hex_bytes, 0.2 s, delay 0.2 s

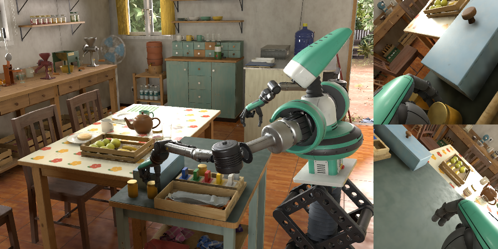R 326 599 1944, 0 100 1, -98 -1 18, 62, tips 15 9 124, 24 85 126, 6 85 125, -10 40 66, -21 39 60. L -166 725 1531, 1 100 1, 73 0 -68, 35, tips 15 -21 124, 23 -70 125, 6 -71 125, -10 -40 60, -21 -40 54. Base. Camera 1594, -1 29 96, 100 2 0

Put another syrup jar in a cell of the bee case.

8008008008008008005B78008008008008008008008008008008008008008008008007FE794800800800CC2800800800800800800800800800800800800800800800800800800
